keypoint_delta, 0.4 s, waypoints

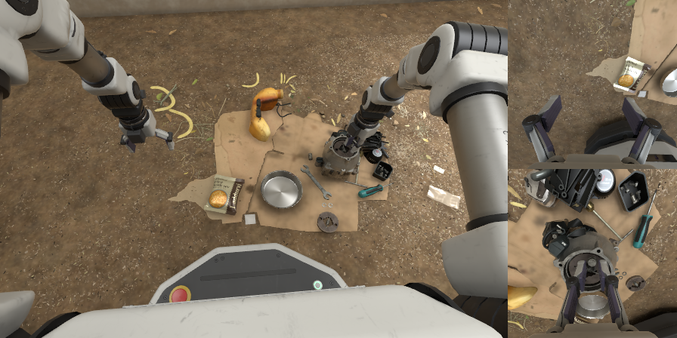R 334 748 515, -1 100 0, 47 0 -89, 21. L -287 629 422, 0 100 0, 100 0 8, 96. Camera 900, 0 87 49, 100 0 0

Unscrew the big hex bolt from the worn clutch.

R498500507537501508467501489 L500500500500500500500500500
